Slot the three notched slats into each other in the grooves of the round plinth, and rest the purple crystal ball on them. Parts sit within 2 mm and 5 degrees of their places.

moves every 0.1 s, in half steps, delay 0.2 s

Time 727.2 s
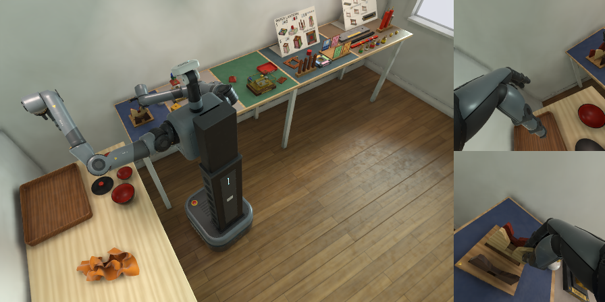C551 R339796597499600500448500585004t516534623i524554625m506555624r487540560e442758590 L280718483500600500562500422096t517513622i529394623m506393625r482393621e348727421

R500458500r500501499
R500480500
hold
hold
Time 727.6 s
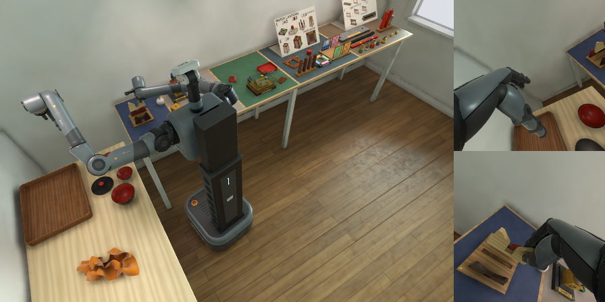C551 R339784597500600500448500585004t516534623i524554625m506555624r487542557e441753591 L280718482500600500562500422096t517513622i529394623m506393625r482393621e348727421

hold
R522496501500494500500
R546490505500490502500
R573486513500484502500
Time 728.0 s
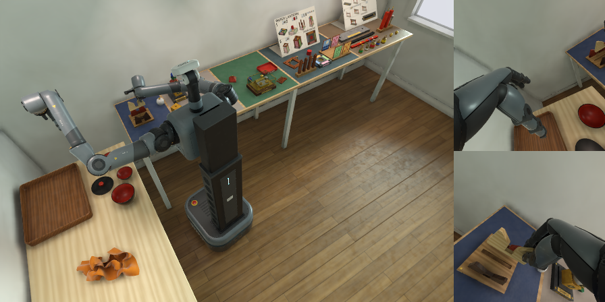C551 R340784597500600500447500584004t516534623i524554625m506555624r487542557e442754592 L280718482500600500562500422096t517513622i529394623m506393625r482393621e348727421

R593484516500478502500
R605482517500474502500e608516548
R607482515500474500500e613508541
R607482517500474500500e614504531
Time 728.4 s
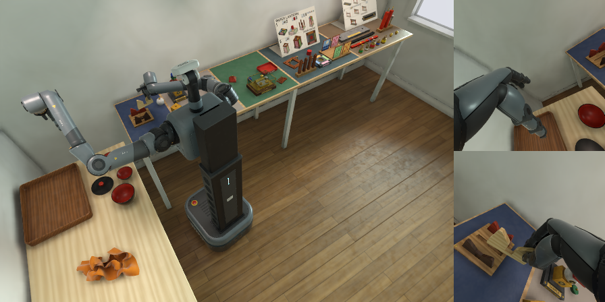C551 R359780600497600499434499575004t516534623i524554625m506555624r487542557e462758602 L280718483500600500562500422096t517513622i529394623m506393625r482393621e348727421

R606482519500472500500
R603484525498472500500
R604488531498472501500
R605490535498472501500
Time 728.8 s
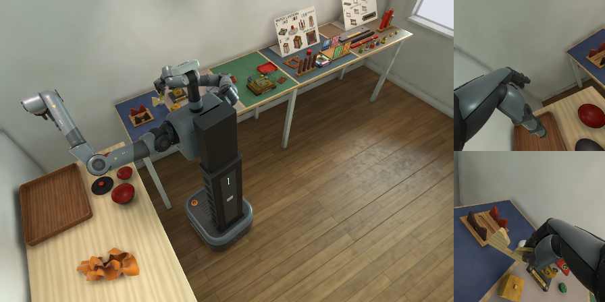C551 R382776605496600499421498561004t516534623i524554625m506555624r487542557e488759607 L280718483500600500562500422096t517513622i529394623m506393625r482393621e348727421

R601492541498472500500t506530487m500486492r500501499
R596496548498472500500
R594498553498470501500
R589500558498470501500
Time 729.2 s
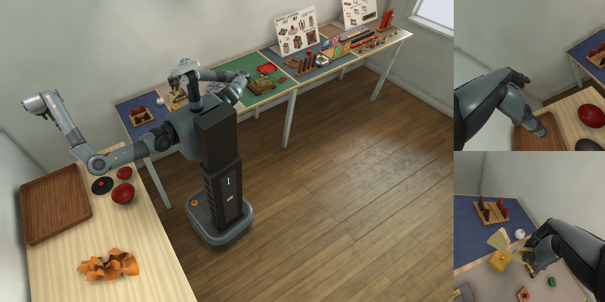C551 R404775614495600497410497543004t517534623i524554626m506555624r486543556e515755603 L280718483500600500562500422096t517513622i529394623m506393625r482393621e348727421

R586504564498472500500
R582508569498472500500
R579510574498470501500
R572512579498472501500
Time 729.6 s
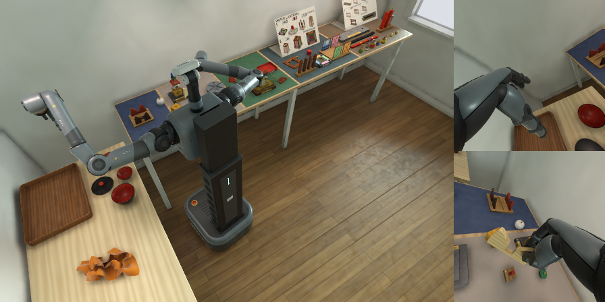C551 R423776627495600495403496522004t517534623i524554626m506555624r486543556e531749596 L280718482500600500562500422096t517513622i529394623m506393625r482393621e348727421

R569514582498472500500
R564516585498472500500
R559518588498474500500
R558522592500474500500
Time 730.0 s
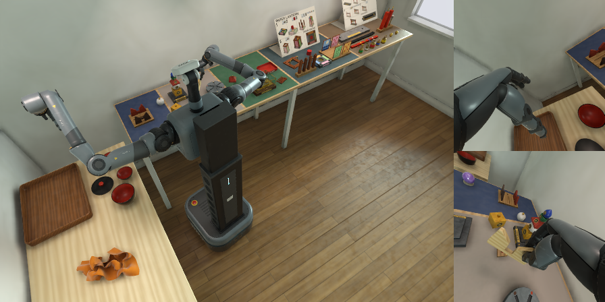C551 R439779645495600492400495501004t517534623i524554626m506555624r486543556e531751596 L280718483500600500562500422096t517513622i529394623m506393625r482393621e348727421

R557522590500474500500
R555526587498476500500
R548532581498478500500
R537548560500482500500
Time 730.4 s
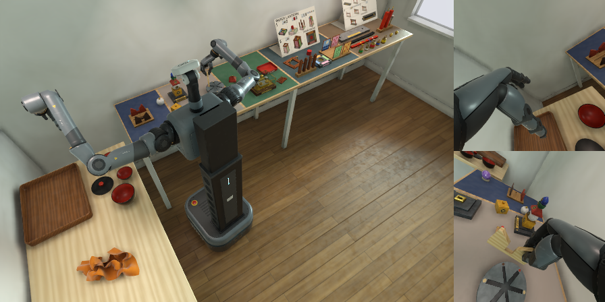C551 R451784665496599489402494482004t517534623i524554626m506555624r486543556e519753602 L280718483500600500562500422096t517513622i529394623m506393625r482393621e348727421

R525560541502488499500
R513558522
R504546507500498498500
R502530500t505530487i498480491m500486493
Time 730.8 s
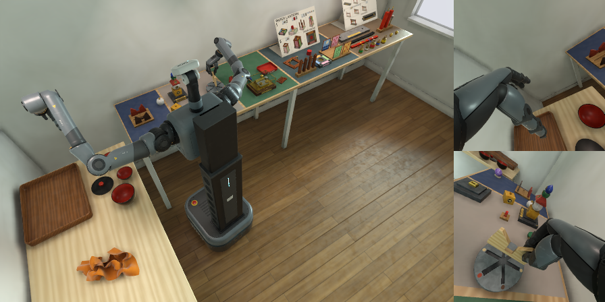C551 R457796674496599489404493472004t517534623i524554626m506555624r486543556e507753607 L280718483500600500562500422096t517513622i529394623m506393625r482393621e348727421

R500512500
hold
hold
hold
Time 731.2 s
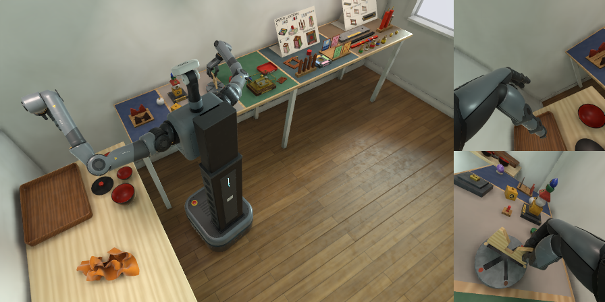C551 R457800675497599489404494472004t517534623i524554625m506555625r486543556e506754606 L280718483500600500562500422096t517513622i529394623m506393625r482393621e348727421

R499508504
R497514505
R495516503500502498500
R498514500
R500510498
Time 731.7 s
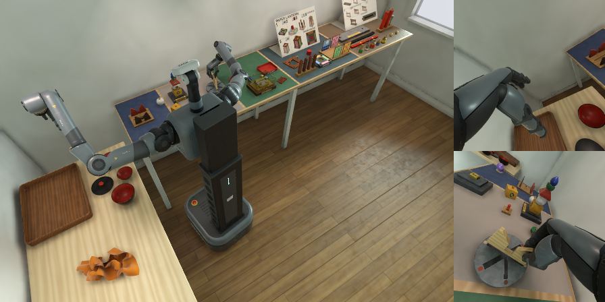C551 R457802675497599489404494472004t517534623i524554625m506555625r486543556e505755607 L280718483500600500562500422096t517513622i529394623m506393625r482393621e348727421

R500506500
hold
hold
hold
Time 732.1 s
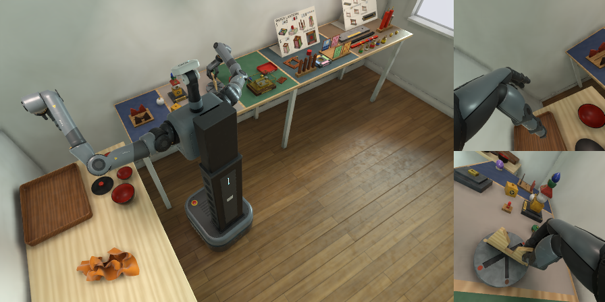C551 R457804675498599489404495473004t517534623i524554625m506555625r486543556e505755607 L280718482500600500562500422096t517513622i529394623m506393625r482393621e348727421

R500502498501498502500
R500504498503498503500
R500504502
R499502504
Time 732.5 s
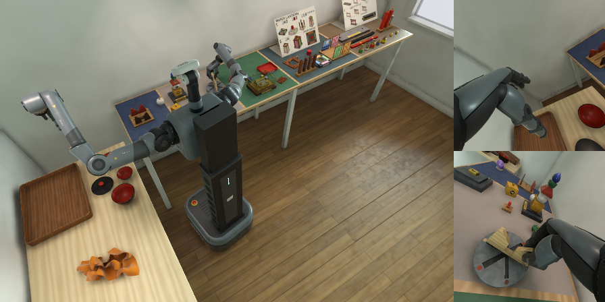C551 R457805675497599490404494472004t517534623i524554625m506555625r486543556e505756606 L280718483500600500562500422096t517513622i529394623m506393625r482393621e348727421

R500504502506500501500
R501506496510500502500
R503506495
R503504497
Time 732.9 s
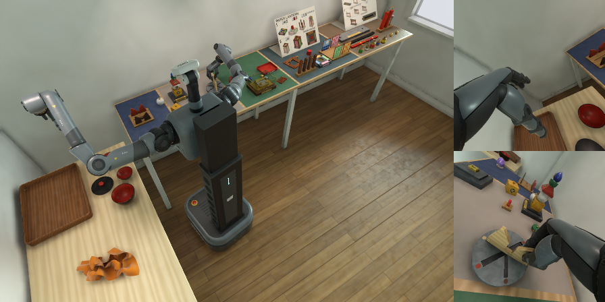C551 R456806675496600494404494472004t517534623i524554625m506555625r486543556e508757605 L280718482500600500562500422096t517513622i529394623m506393625r482393621e348727421

hold
hold
hold
hold
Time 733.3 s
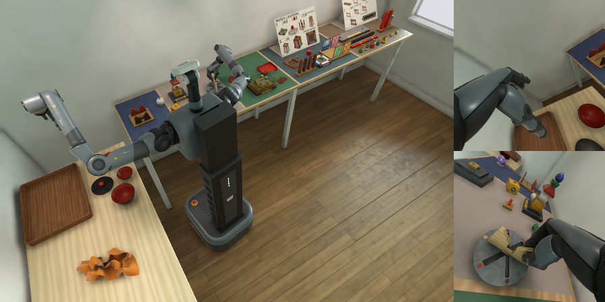C551 R457806675496600495404494472004t517534623i524554625m506555625r486543556e509758605 L280718482500600500562500422096t517513622i529394623m506393625r482393621e348727421

Rt503523491i499485493m500490494
R500500500t501508498i500495498m500496498
Rt500499500i500501500m500501500
Rt500499500i500501500m500501500
Rt500499500i500502500m500502500
Rt500498500i500502500m500502500
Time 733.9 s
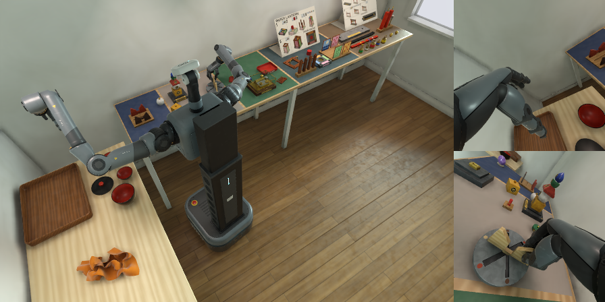C551 R457806675496600495404494472008t517532624i524556626m506556625r486543556e509758605 L280718482500600500562500422096t517513622i529394623m506393625r482393621e348727421

Rt500495500i501507500m500507500r500499502
R500496500t500490500i501514500m500511500r500499505
R500480500t500489500i501513500m500513500r500499505e505486503
R500460500t500494500i501509499r500499505
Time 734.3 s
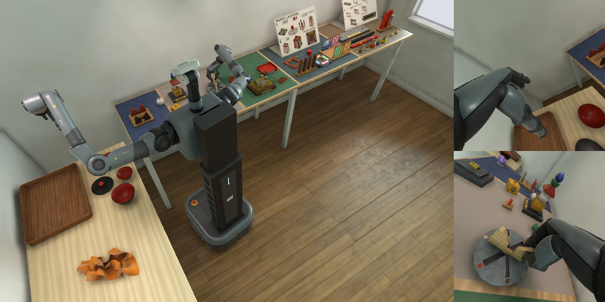C551 R457806675496600495404494472020t516527624i525563626m506563625r487542558e509758605 L280718483500600500562500422096t517513622i529394623m506393625r482393621e348727421

R498438493500502500500t500499500i500503499r500499505
R493426480498504500500r500499504
R479442452495512497500r500499503
R463464423490518498500
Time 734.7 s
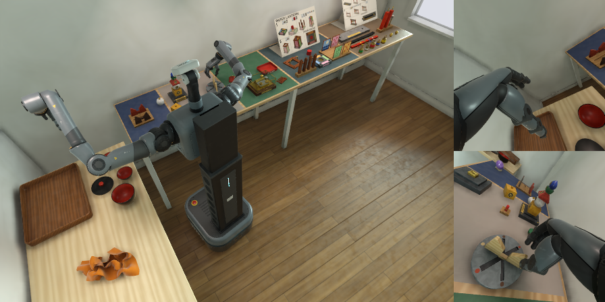C551 R456794673496600494404494473034t516522624i526571625m506572625r487541565e513754605 L280718483500600500562500422096t517513622i529394623m506393625r482393621e348727421

R456480409488522497500r500500501
R454484409488522497500e556494470
R454484409488522499500e550488473
R452484406486522499500e543488475
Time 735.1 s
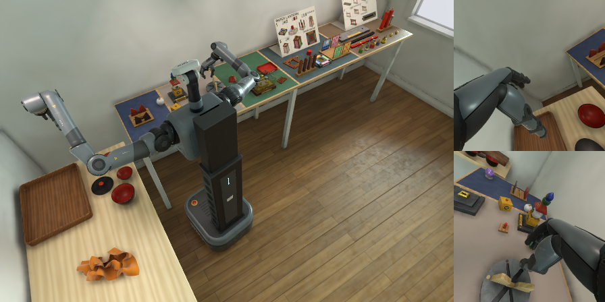C551 R447787655497599488401496489033t517522624i526572625m506572625r487540566e526754598 L280718482500600500562500422096t517513622i529394623m506393625r482393621e348727421

R454484409486522499500
R452484410487524501500
R446486415487524501500
R441488418487524501500
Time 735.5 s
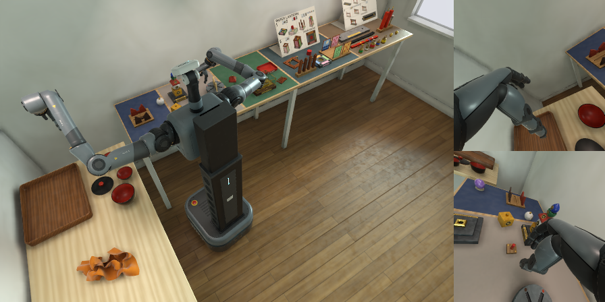C551 R436783634495598480400496506033t517522624i526572625m506572625r487540566e534751594 L280718483500600500562500422096t517513622i529394623m506393625r482393621e348727422

R434490423485526503500
R428492429485528503500
R422494438485528503500
R416498445486528505500
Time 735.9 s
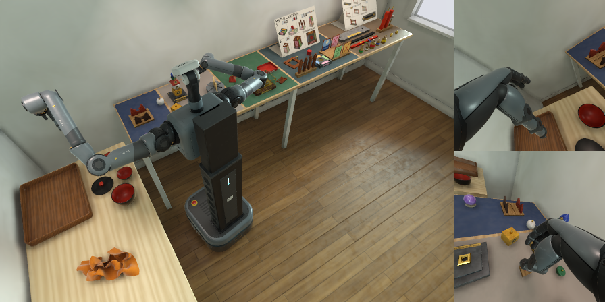C551 R422781617490595471403497526033t517522624i526572625m506572625r487540566e533750594 L280718482500600500562500422096t517513622i529394623m506393625r482393621e348727422

R410500454486528505500
R406504463486530507500
R401508474486530507500
R401510485488528507500
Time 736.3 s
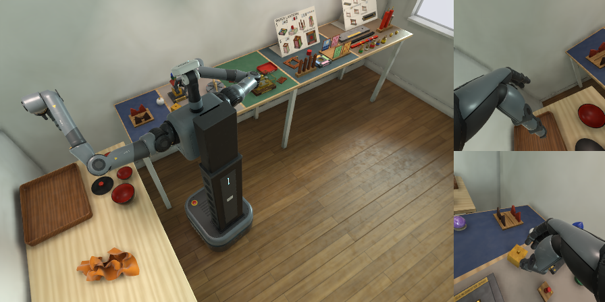C551 R402780606480591464411498546033t517522624i526572625m506572625r487540566e522757600 L280718482500600500562500422096t517513622i529394623m506393625r482393621e348727421

R399512492490526508500
R400514499490526508500
R398516504490526508500
R398518513490524508500
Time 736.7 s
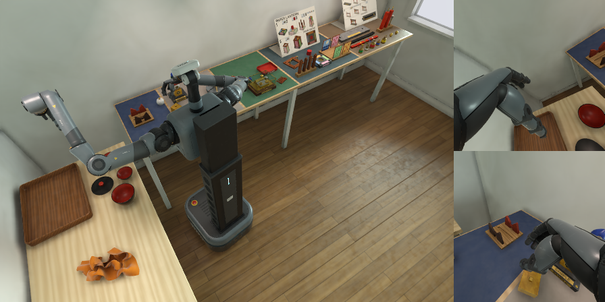C551 R380783603468587462422499562033t517522624i526572625m506572625r487540566e502766603 L280718483500600500562500422096t517513622i529394623m506393625r482393621e348727421

R402520516492524508500
R400522515492526508500
R400522515492524508500
R402522516492524508500
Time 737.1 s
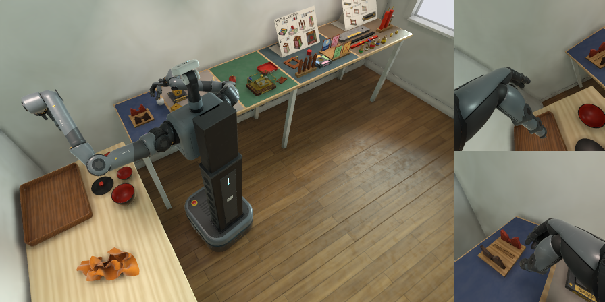C551 R357786605457582462434500575033t517522624i526572625m506572625r487540566e482772601 L280718483500600500562500422096t517513622i529394623m506393625r482393621e348727421

R410528516494522509500
R423536514496520509500
R452542511497514505500
R480542507
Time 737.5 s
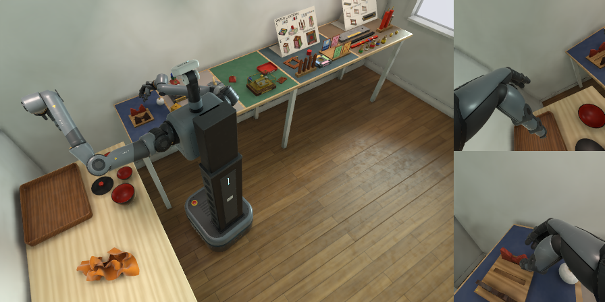C551 R336792607447577465446501584033t517522624i526572625m506572625r487540566e464775595 L280718482500600500562500422096t517513622i529394623m506393625r482393621e348727421

R497530505
R501512502500502500500
hold
hold
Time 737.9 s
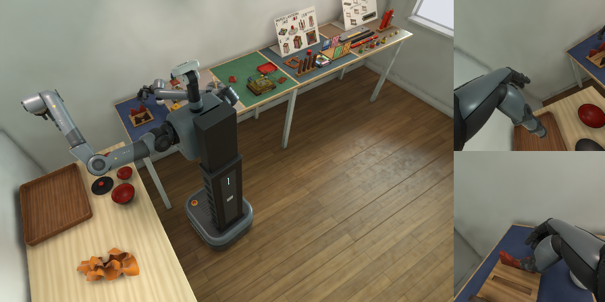C551 R334797608445576466448501586033t517522624i526572625m506572625r487540566e462777592 L280718483500600500562500422096t517513622i529394623m506393625r482393621e348727421

R504516501t500504500i500497500m500496500
R506532501t500506500i500495500m500494500
R504540501t500506500m500494500
R502540500502500500500t500505500i500495500m500494500e506508493
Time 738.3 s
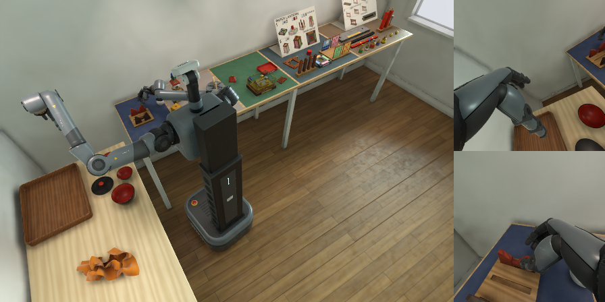C551 R334801608445577466449501586027t517525624i526569625m506569625r487540566e463778591 L280718482500600500562500422096t517513622i529394623m506393625r482393621e348727422

R502536500t500505500i500495500m500494500
R502530500t500505500i500495500m500494500
R500518500t500505500i500495500m500494500
Rt500505500i500495500m500494500
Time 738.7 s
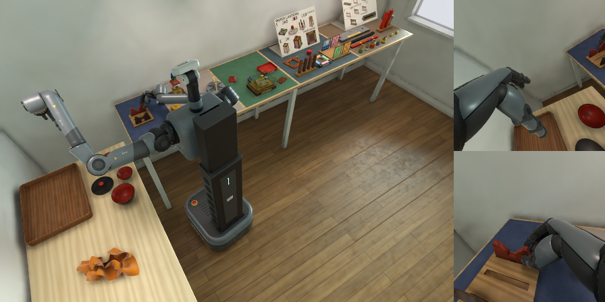C551 R335809608445577467448500586014t517531624i525563625m506561625r487540566e463780590 L280718483500600500562500422096t517513622i529394623m506393625r482393621e348727421

Rt500506500i500495500m500494500
Rt500501499i499494500m500499499
Rt501509497i500497499m500495497
Rt502521492i499492496m500490494r500500498
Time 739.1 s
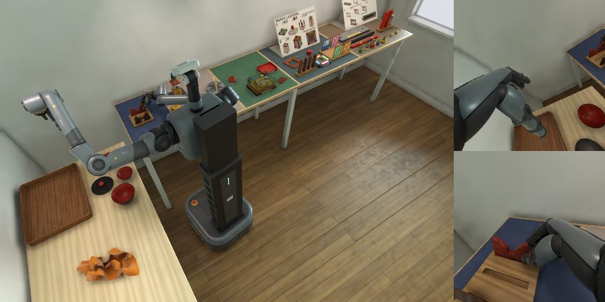C551 R335809608445577467449500586009t516533625i525559625m506558626r487540566e463781589 L280718483500600500562500422096t517513622i529394623m506393625r482393621e348727421

Rt504532486i499488494m500485492r500500497
Rt504532486i499486494m500484492
Rr500500497
R500496500r500500497
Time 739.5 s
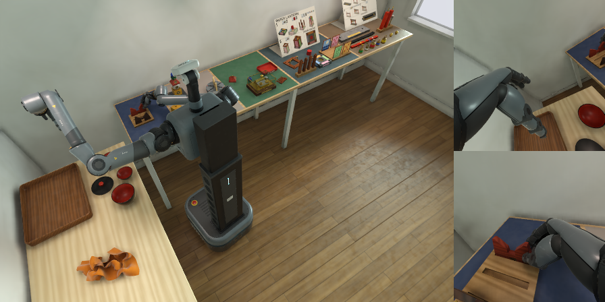C551 R334810608445577467449500586006t516535623i525558624m506557625r487541564e463781589 L280718483500600500562500422096t517513622i529394623m506393625r482393621e348727421

R500484500i499485494
R500470500r500500497
R500452500
R502436499
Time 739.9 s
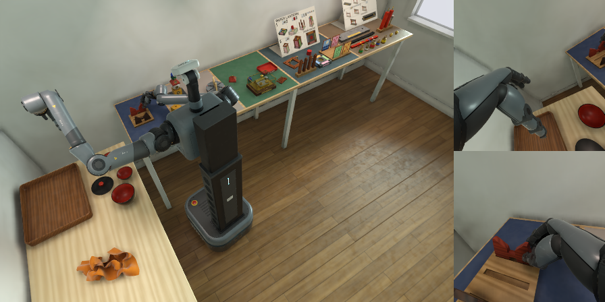C551 R334806608445577467449500586006t516535623i525558624m506557625r487541561e463780590 L280718483500600500562500422096t517513622i529394623m506393625r482393621e348727421

R502424499r500501498
R500422498e495470521
R500440500
R500458502t505530486r500501499
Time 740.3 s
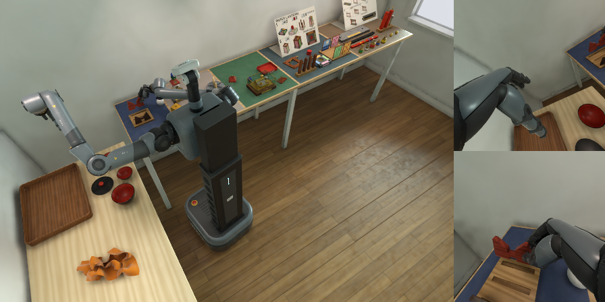C551 R335791608445577467449500586006t516535623i525558624m506557625r487541558e462775594 L280718482500600500562500422096t517513622i529394623m506393625r482393621e348727421

R500478500
hold
hold
hold
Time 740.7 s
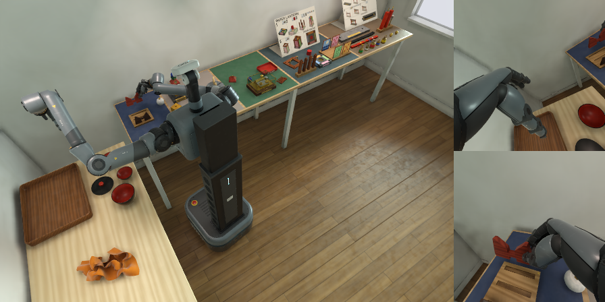C551 R335785608445577467449500586006t517536623i525558625m506557625r487542557e462772595 L280718482500600500562500422096t517513622i529394623m506393625r482393621e348727421

R519494498500502502500
R542486498500506502500
R566480497500510500500
R585474496500512500500
R596470496502512500500
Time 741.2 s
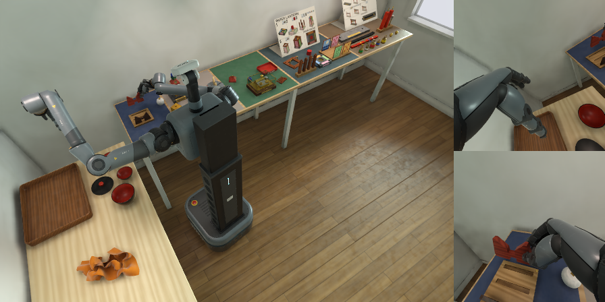C551 R340784608444576469451500587006t517536623i525558625m506557625r487542557e469775596 L280718482500600500562500422096t517513622i529394623m506393625r482393621e348727421

R599470497502512500500e580510509
R600474501502514500500e583506505
R600478505500514500500e582506499
R600482512500514500500e584504493
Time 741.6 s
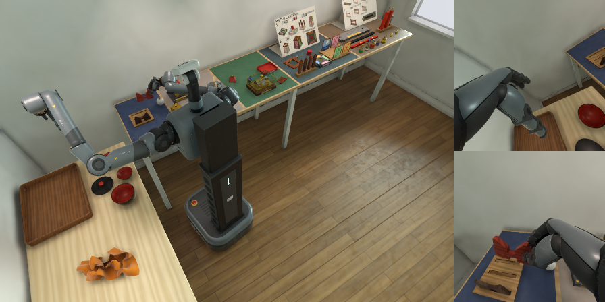C551 R361777608440576476461498592006t517536623i525558625m506557625r487542557e486778597 L280718483500600500562500422096t517513622i529394623m506393625r482393621e348727422

R601486518502514500500e587502488
R601490526502516500500e590498484
R597496531502516500500
R594502539500514500500
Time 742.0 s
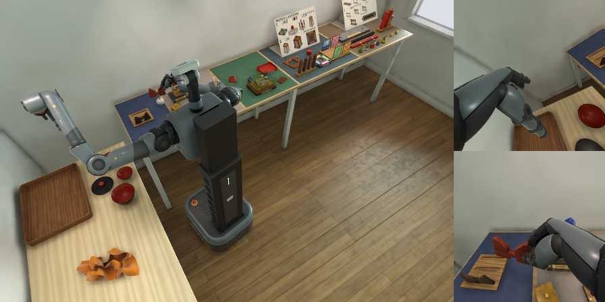C551 R383773611437576484471497596006t517536623i525558625m506557625r487542557e505779595 L280718483500600500562500422096t517513622i529394623m506393625r482393621e348727421

R592506545500514500500
R591508549502516500500
R588512552502516500500e576490458
R586514553502516500500e568488457
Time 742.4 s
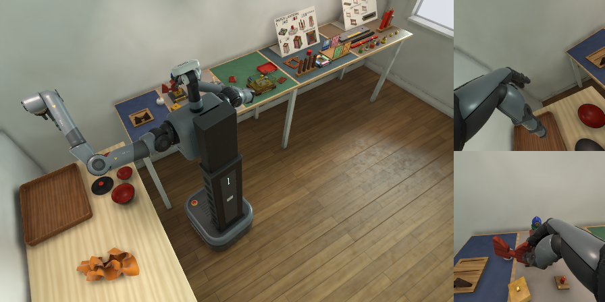C551 R404774621435576491483496598006t517536623i525558625m506557625r487542557e523778587 L280718483500600500562500422096t517513622i529394623m506393625r482393621e348727421

R585514555502516500500e560492455
R584514553502516500500e550496452
R584514553502516500500e544496453
R584514555502516500500
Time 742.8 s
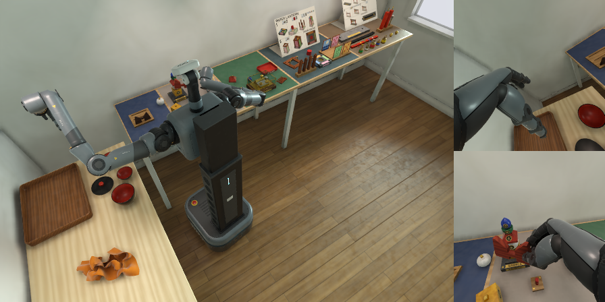C551 R423777633434575500495495600006t517536623i525558625m506557625r487542557e537776577 L280718483500600500562500422096t517513622i529394623m506393625r482393621e348727421

R585514555502516500500
R585514555502516500500
R585514555502516500500e523498464
R584514553502516500500e520496470
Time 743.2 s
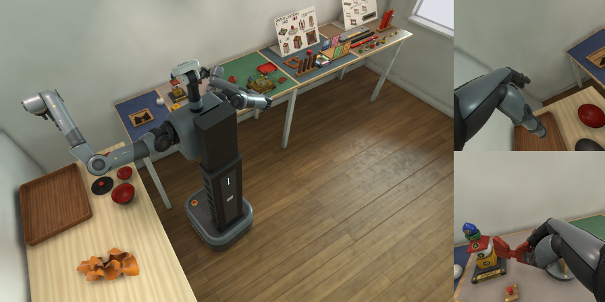C551 R442780645434575509507494600006t517536623i525558625m506557625r487542557e544776567 L280718482500600500562500422096t517513622i529394623m506393625r482393621e348727421

R584514553502516500500e517498473
R578516552502514500500e511500478
R573518548502514499500e507502481
R550526532502510499500e501506486
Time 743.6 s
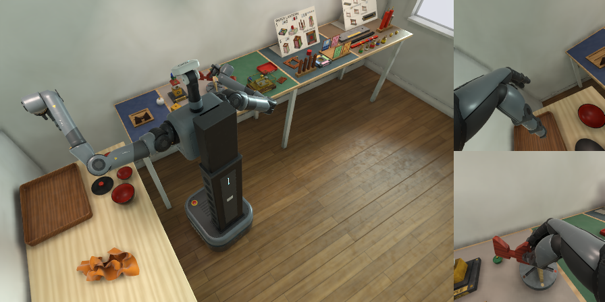C551 R461783657435574518518493598006t517536623i525558625m506557625r487542557e548775561 L280718482500600500562500422096t517513622i529394623m506393625r482393621e348727421

R523530514502506500500
R509524504
R500510500
R500504500
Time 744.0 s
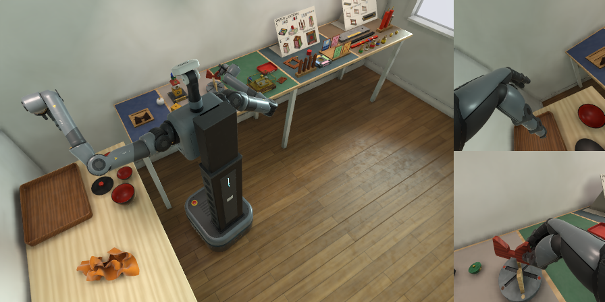C551 R470789664437574523524491597006t517536623i525558625m506557625r487542557e548777558 L280718483500600500562500422096t517513622i529394623m506393625r482393621e348727421

hold
R500500500
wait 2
R504512499500500498500
R508524500
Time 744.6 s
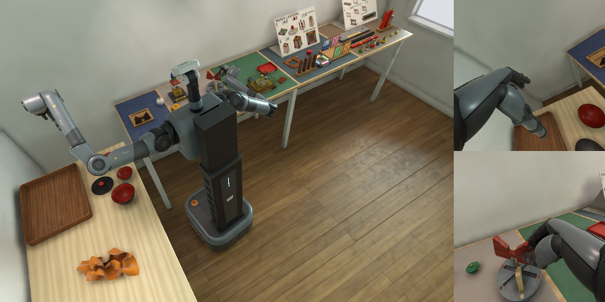C551 R470790664437574523524491597006t517536623i525558625m506557625r487542557e548777558 L280718483500600500562500422096t517513622i529394623m506393625r482393621e348727421

R506530499
R502530499
R500528500
R500526500
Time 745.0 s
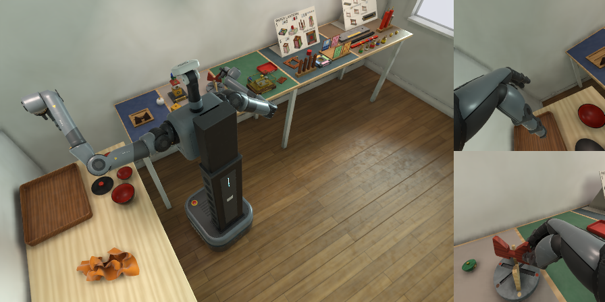C551 R471795663438575523524491597006t517536623i525558625m506557625r487542557e547779556 L280718483500600500562500422096t517513622i529394623m506393625r482393621e348727421

R500526500
R500526500
R500524500
R500522500
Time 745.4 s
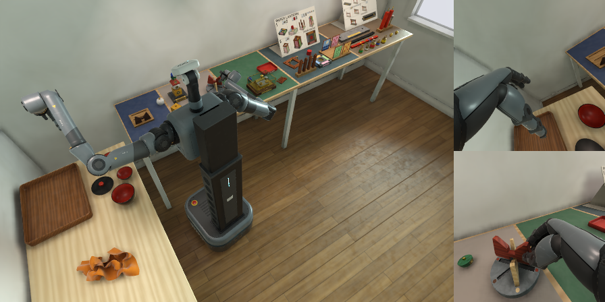C551 R471801663437575523524491597006t517536623i525558625m506557625r487542557e546782555 L280718483500600500562500422096t517513622i529394623m506393625r482393621e348727421

R500514500
R500506500
hold
hold
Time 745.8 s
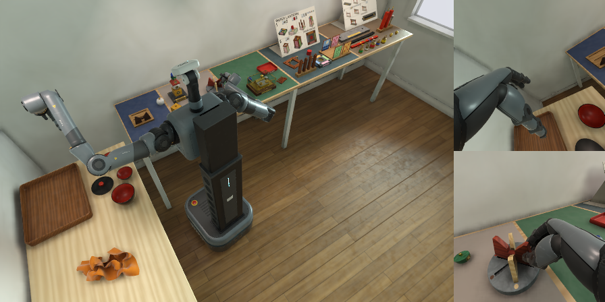C551 R471805663437575523524491597006t517536623i525558625m506557625r487542557e545783554 L280718483500600500562500422096t517513622i529394623m506393625r482393621e348727421

hold
R500506500
R502510499
R504508499
R504504499
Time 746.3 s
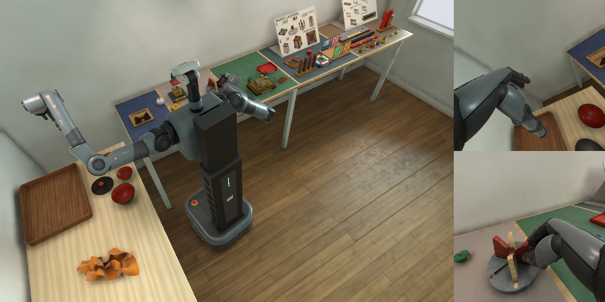C551 R471806663437575523524491597006t517536623i525559625m506557625r487542557e545784554 L280718483500600500562500422096t517513622i529394623m506393625r482393621e348727421

R500504498501500496500t505529487i499484493r500501499e505494503
R498506500499500494500e504494507
R498506501
R498504501
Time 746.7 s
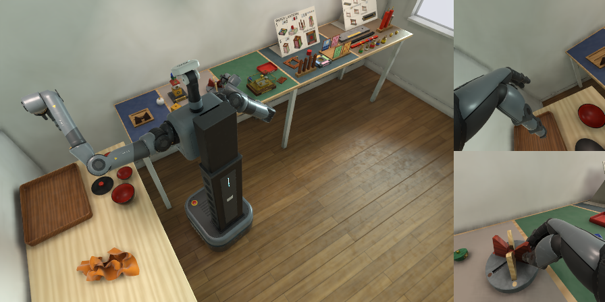C551 R471807663439576523524490597006t517536623i525558624m506557625r486543556e545783554 L280718482500600500562500422096t517513622i529394623m506393625r482393621e348727421

hold
hold
hold
Rt502515495i499492497m500492496
R500502500t500501500i500499500m500499500
